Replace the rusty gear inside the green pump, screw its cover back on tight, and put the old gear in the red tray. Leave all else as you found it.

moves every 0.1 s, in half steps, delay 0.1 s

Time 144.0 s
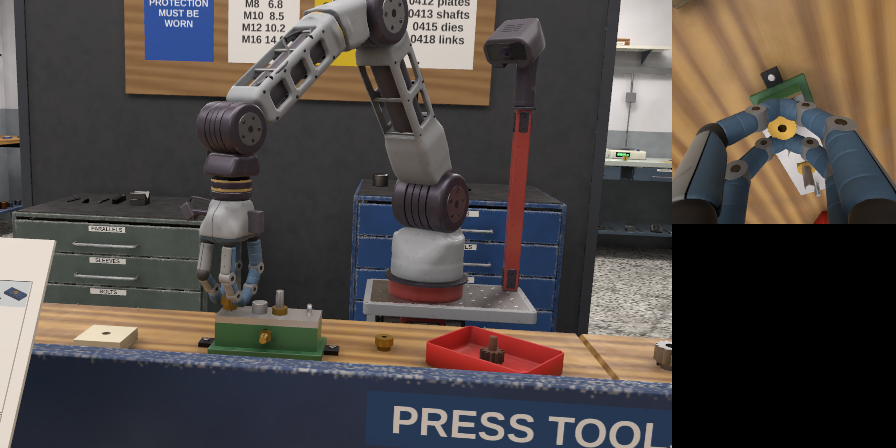C510 R465569499501600501544499590000t519492643i518501644m482505643r482499644e515456561

R498494498500482500500t499490503i500518503m500515504r500481503
R500490500500464500500t500495502i500513502r500485503
R500490502500440500500t500500501i500504501m500503501r500495501
R500492502500414500500i500499500m500498500r500501500
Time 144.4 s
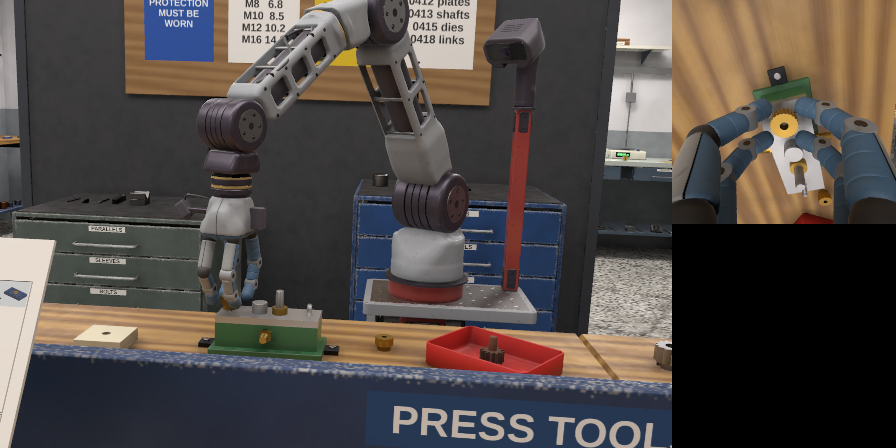C510 R465568498500600501530499595021t518482646i518518647m482519646r482481647e515456562

R500496500500394500500t500502500i500497500r500504500
R500498500500384500500
R500500500500382498500i500498500m500498500
R500500500500384500500t500501500
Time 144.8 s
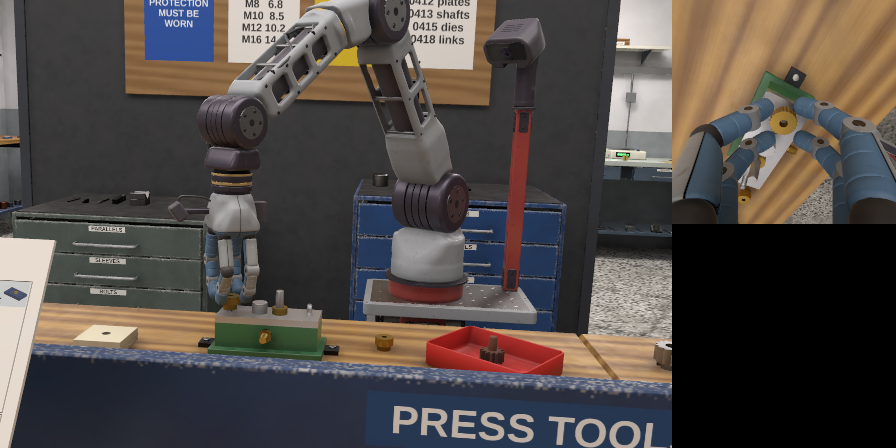C510 R465566498500600500448500585018t518484646i518517647m482517646r482483647e515456562

R500500500500384500500r500501499
R500498500500384500500t500501500i500499499m500499500
R500500500500384500500
R500498500500384500500t500501500i500499499m500499500r500501500
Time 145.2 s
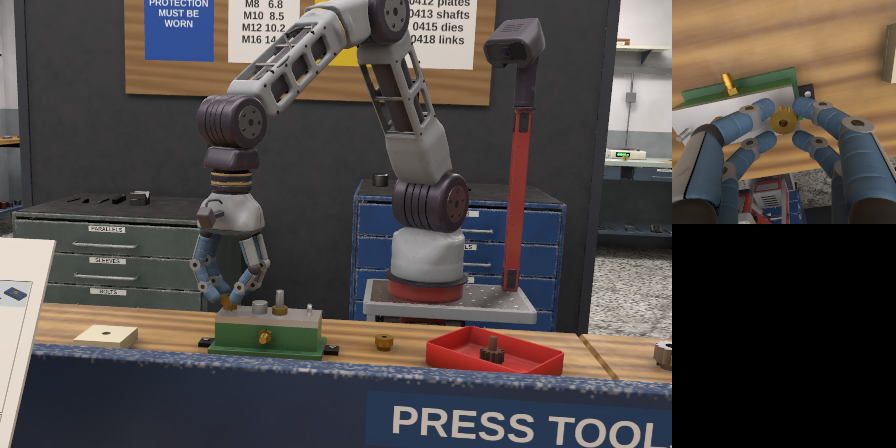C510 R465566498500600500401500516015t518485646i518516647m482516646r482484646e515456562

R500500500500382500500i500499500
R500500500500382500500
R500500500502384500500
R500498500502384500500
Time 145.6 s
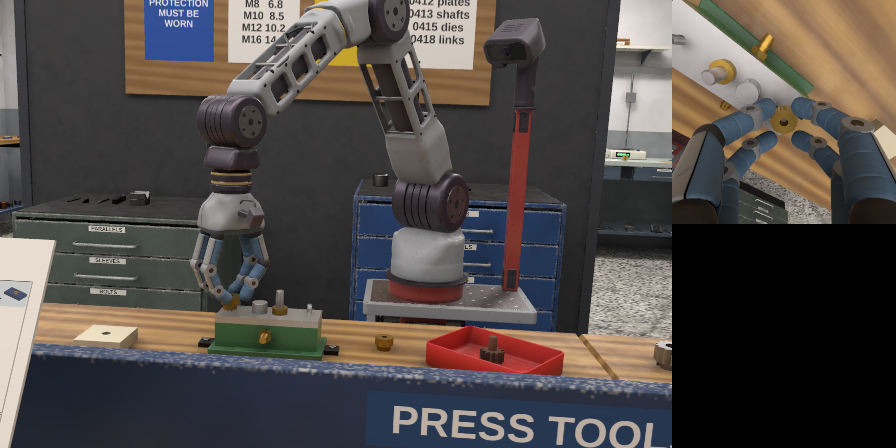C510 R465566498500600500425500434013t518485646i518515646m482515646r482485646e515456562

R500500500500384500500
R500500500500384500500
R500500500500382500500
R500500500500382500500
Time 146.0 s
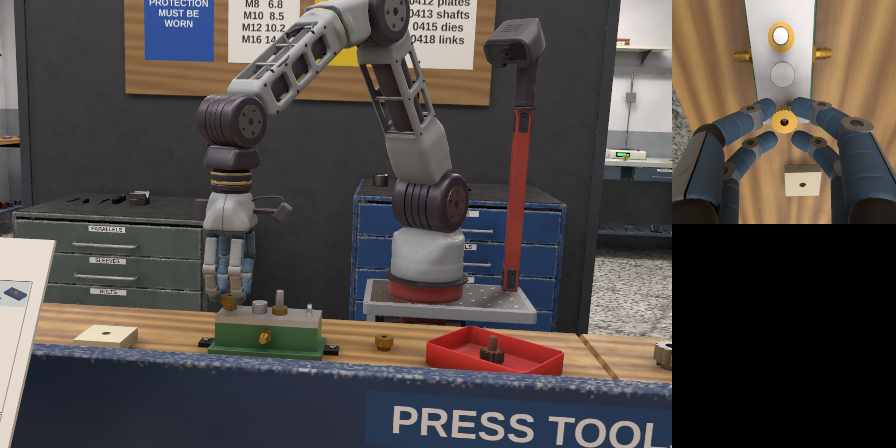C510 R465566498500600500502500400013t518485646i518514646m482515646r482485646e515456562

R500500500500384500500
R500500500500384500500
R500498500500384500500
R500498500500384500500
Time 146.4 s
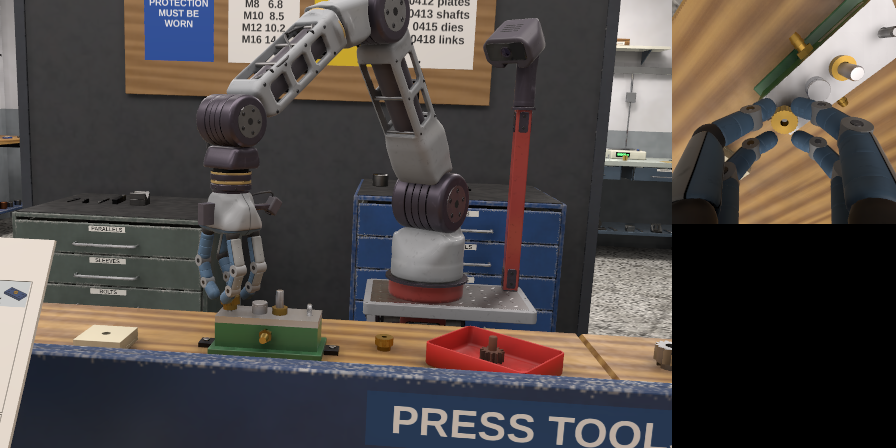C510 R465566498500600500578500437013t518485646i518514646m482515646r482485646e515456562

R500500500500382502500
R500502500500382502500
R502502500502388500500
R500506500502408500500
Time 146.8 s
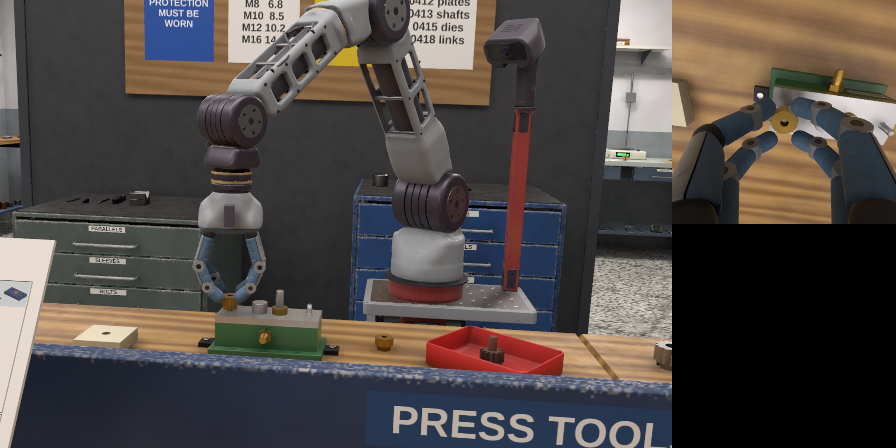C510 R465566498500600500598500519013t518485646i518514646m482515646r482485646e515455563

R500508500500430500500
R500510500500454500500
R500508500500474500500
hold
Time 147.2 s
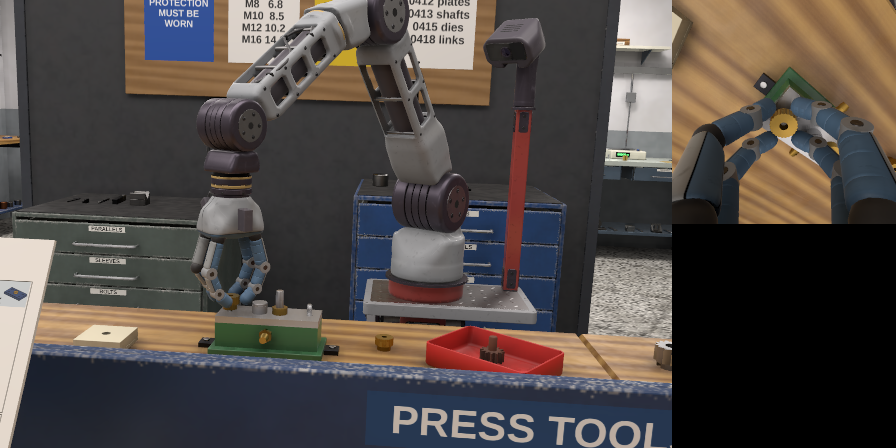C510 R465568498500600500579499561013t518485646i518514646m482515646r482485646e515456562

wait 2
Rt500503500i500497500m500497500r500503500
Rt500504500i500495500m500496500r500504500
R500500498500502500500t500504500m500496500r500504500
Rt500504500i500495500m500496500r500504500
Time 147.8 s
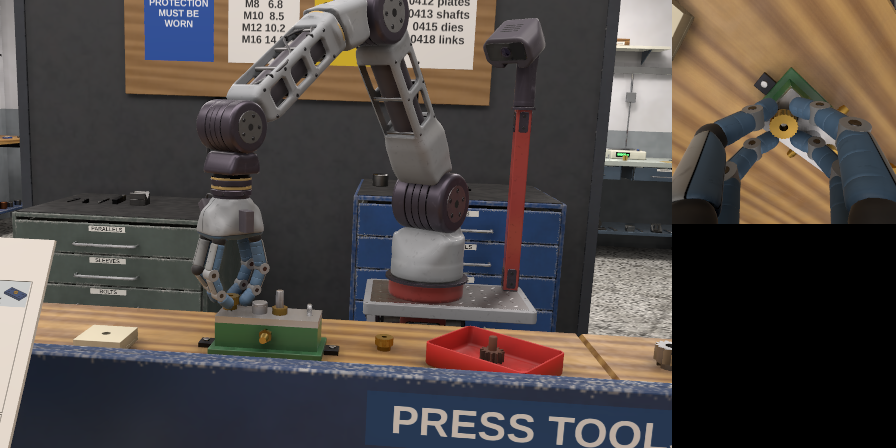C510 R465568499500600500578500563008t518488646i518512647m482513646r482487646e515456562

R500500500500506500500t500504500i500495500m500496500r500505500
R500500500500512500500t500499500i500495500m500495500
R500500500500526500500t500499500i500495500m500500499r500505500
R500502500500546500500t500504499i500494498m500495498r500505498
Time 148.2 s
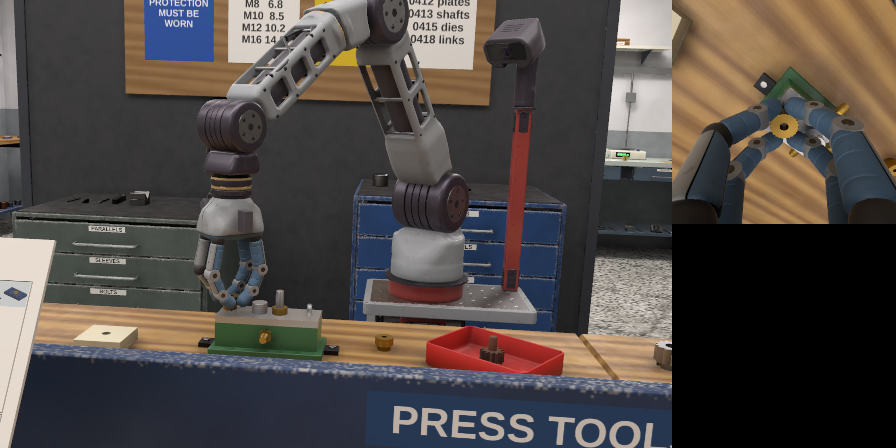C510 R465568498500600500580500560002t518491647i518509647m482510647r482491647e515456562

R500502500500574500500t500512495i500487493m500486493r500512493
R500500500500598500500t500516493i500479488m500478489r500520489
R500500500498608500500t500515492i500479487m500478488r500521488
R500498500498610500500i500481489m500481490r500519490
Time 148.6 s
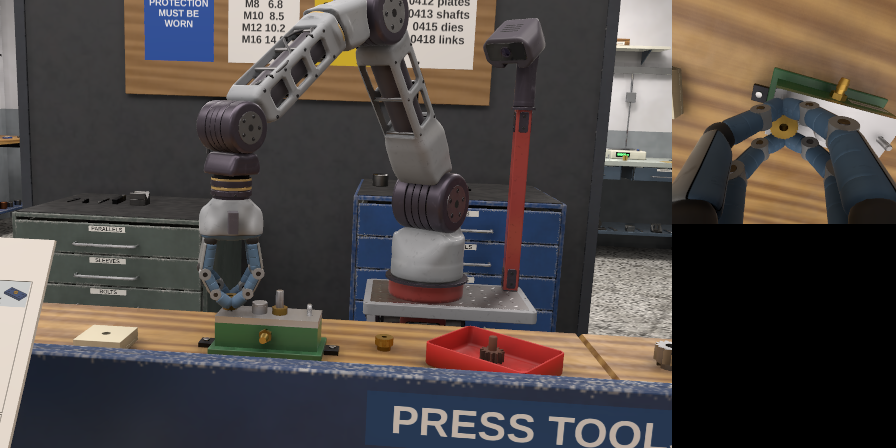C510 R465568498500600500598500521000t519495645i518504646m482506645r482495645e515456561

R500498500500610500500t499512494
R500498500500612500500
R500498500500612500500
R500498502500610500500
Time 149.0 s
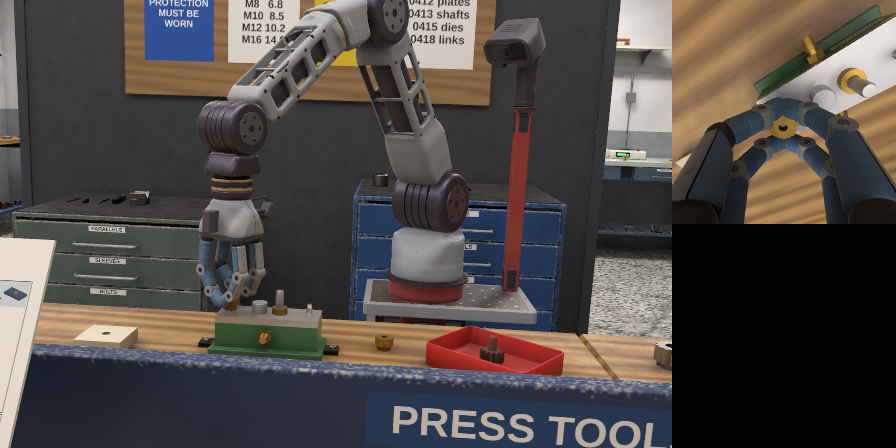C510 R465568498500600500575500434000t519496645i518503645m482503644r482498644e515456561

R500498502500610500500
R500498502498612500500i500481489
R500498500498612500500
R500498500500610500500
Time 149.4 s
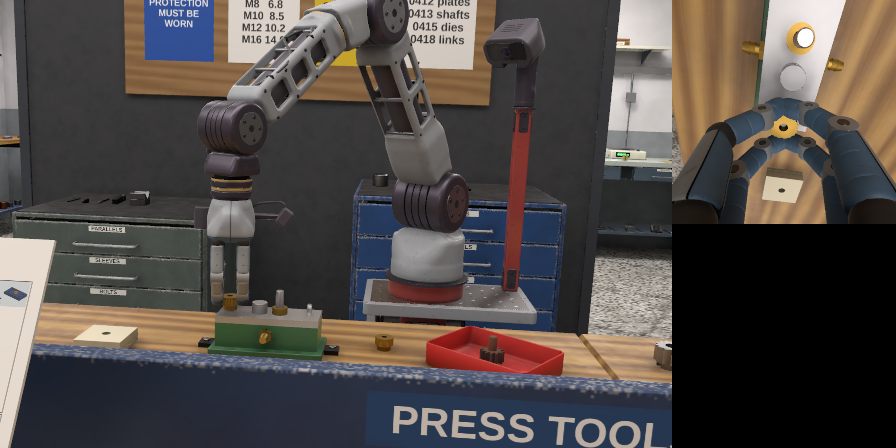C510 R465568498500600500503500400000t519496645i518503645m482503644r482498644e515456562

R500498500500610500500
R500498500498610500500m500482490
R500498500498610500500
R502498500500612500500
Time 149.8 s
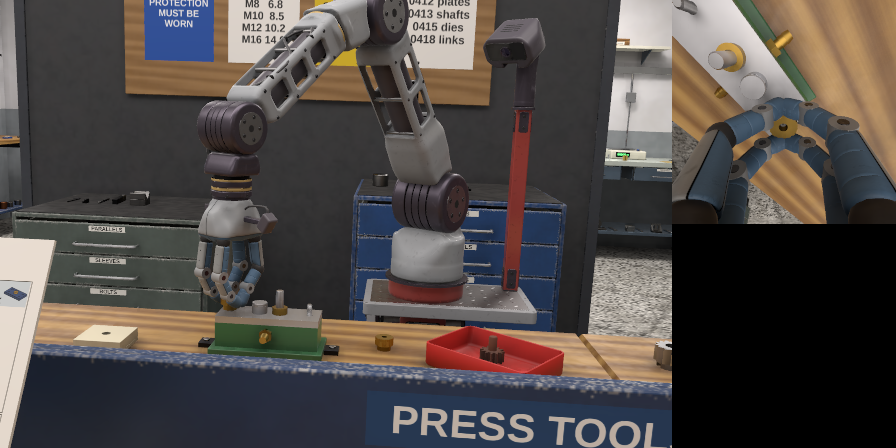C510 R465568498500600500428500430000t519496645i518503645m482503644r482498644e515456562

R502498500500612500500
R500498500498610500500
R500498500498610500500
R500498500500612500500
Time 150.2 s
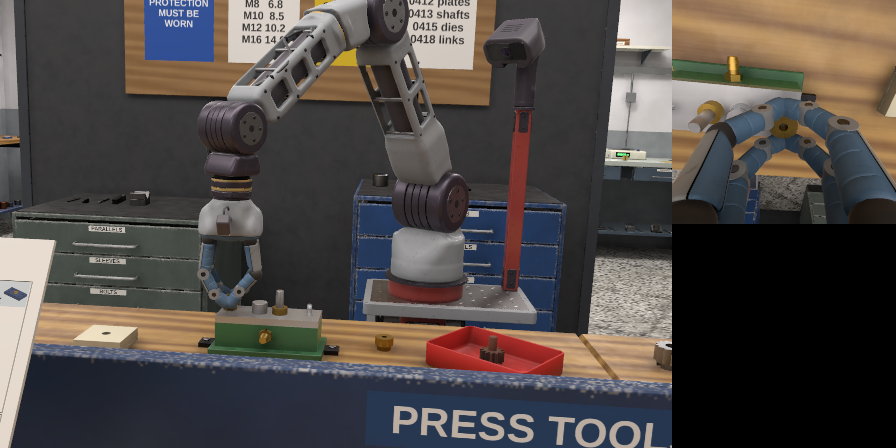C510 R465568498500600500400500495000t519496645i518503645m482503645r482498644e515456562

R500498500500612500500
R500498498498610500500
R500498498498610500500
R500498498500610500500r500517490
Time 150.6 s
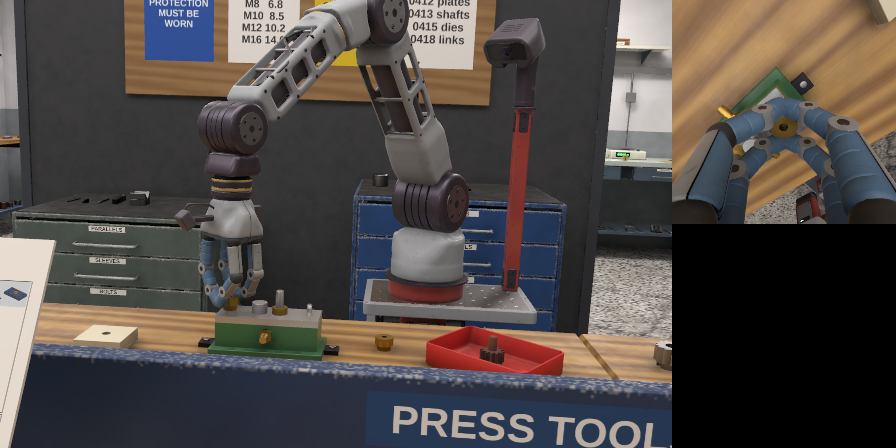C510 R465569498500600500437500577000t519496645i518503645m482503645r482498644e515456562

R500498498500610500500
R500498500500608500500t499512494
R500498500498592500500
R500498500498572500500
